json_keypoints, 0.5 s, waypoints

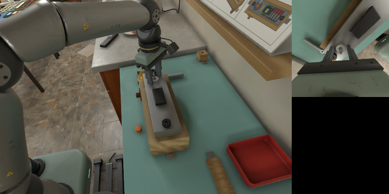R 467 305 130, 1 0 -100, -71 -70 0, 43. Camera 423 -174 524, 0 70 -71, 98 -13 -13
{"arm": {"points": [465.9, 304.7, 250.2, 489.0, 327.0, 130.3, 444.1, 282.5, 130.1]}}

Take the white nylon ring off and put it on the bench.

{"arm": {"points": [465.9, 304.7, 250.4, 473.8, 312.0, 130.4, 459.4, 297.7, 130.4]}}
